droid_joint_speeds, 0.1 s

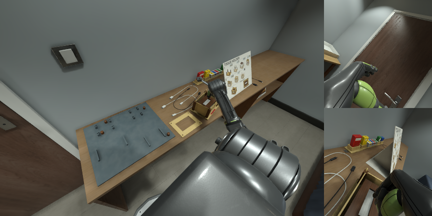R joints -5 43 37 93 8 -80 56, 339 -700 115, 17 -10 -98, 13 -98 13, 0, tips 21 44 81, 18 47 124, 6 44 74, -10 40 66, -22 38 60. L joints -48 11 74 143 108 -25 32, 254 436 389, 90 -44 0, -42 -85 -33, 96, tips 15 12 123, 21 -106 124, 4 -106 125, -13 -107 122, -28 -104 102. Torso joints 421. Base. Head -40 45. Camera 80 -53 632, 54 -45 -71, -64 -77 0

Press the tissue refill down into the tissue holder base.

[0.05, 0.02, 0.17, 0.05, 0.30, -0.24, -0.12, 1.00, 0.000, 0.000, 0.000, 0.000, 0.000, 0.000, 0.000, 0.000, 0.000, 0.000, 0.000, 0.000, 0.000, 0.000, 0.000, 0.00, 0.00, 0.00, 0.00, 0.00, 0.00, 0.00, 0.00, 0.000, 0.000, 0.000, 0.000, 0.000, 0.000, 0.000, 0.000, 0.000, 0.000, 0.000, 0.000, 0.000, 0.000, 0.000, 0.000, 0.000, 0.000, 0.00, 0.00, 0.00]
